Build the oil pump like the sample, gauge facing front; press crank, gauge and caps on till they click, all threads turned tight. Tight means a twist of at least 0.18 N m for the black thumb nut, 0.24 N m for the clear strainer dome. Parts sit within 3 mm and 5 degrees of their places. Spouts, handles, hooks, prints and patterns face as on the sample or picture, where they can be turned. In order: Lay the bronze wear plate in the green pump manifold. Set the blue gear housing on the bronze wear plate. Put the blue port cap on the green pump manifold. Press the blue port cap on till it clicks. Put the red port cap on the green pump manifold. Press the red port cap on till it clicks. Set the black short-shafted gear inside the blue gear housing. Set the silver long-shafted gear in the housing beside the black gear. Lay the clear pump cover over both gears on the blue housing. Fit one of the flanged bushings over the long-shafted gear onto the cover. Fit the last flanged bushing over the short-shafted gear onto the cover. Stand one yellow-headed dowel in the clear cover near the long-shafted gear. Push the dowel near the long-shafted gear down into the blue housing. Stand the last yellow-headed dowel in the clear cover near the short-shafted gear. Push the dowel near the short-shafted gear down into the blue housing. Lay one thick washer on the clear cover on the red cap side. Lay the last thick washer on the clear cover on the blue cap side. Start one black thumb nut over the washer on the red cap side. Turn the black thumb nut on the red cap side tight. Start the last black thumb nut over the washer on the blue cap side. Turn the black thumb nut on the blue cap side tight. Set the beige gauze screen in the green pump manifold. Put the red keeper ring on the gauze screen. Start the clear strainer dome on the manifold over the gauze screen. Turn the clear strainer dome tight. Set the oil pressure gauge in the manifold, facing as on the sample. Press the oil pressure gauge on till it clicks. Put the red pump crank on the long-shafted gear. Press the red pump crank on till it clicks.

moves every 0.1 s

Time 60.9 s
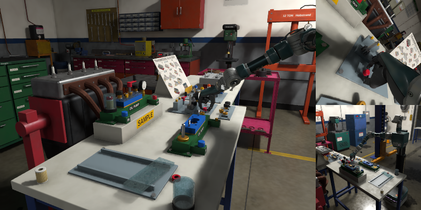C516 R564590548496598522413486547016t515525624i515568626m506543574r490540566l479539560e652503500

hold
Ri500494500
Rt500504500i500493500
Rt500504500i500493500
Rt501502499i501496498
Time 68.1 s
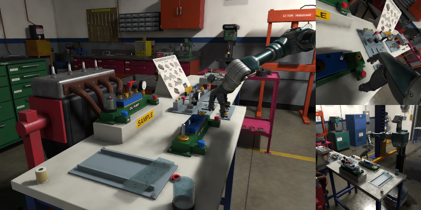C516 R567578496499600502473498596078t515502625i523593627m506595626r490540566l479539560e646503501

Rt500509500i500494499m500489500
Rt500511500i500491500m500488500
Rt500512500i500490500m500488500
Ri500490500m500488500
Rt500509500i500489500m500487500
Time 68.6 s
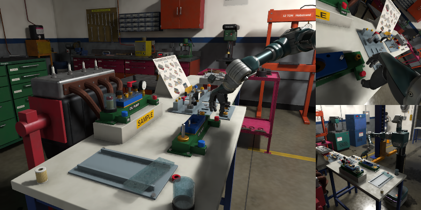C516 R567578495499600503473497596048t515517625i523581626m506578626r490540566l479539560e646503501

Rt500509500i500488500m500493500
Rt500504500i500492500m500494500
Rt500504499i500493499
Rt500503499i500497499m500496499
R501502498t501511498i500494499m500494498r500500498l500500498
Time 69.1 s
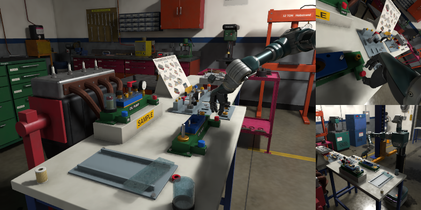C516 R567578495499600503473497596028t515525624i523568625m506568626r490540566l479539560e646503501

R501506498t501500500i501500500m500499499r499500500l501500500
R501506498t501506499i500497500m500497499r500500499l500500499
R500504498t499496501i500502501m501503501r500500501l500500501
Rt499497501
hold
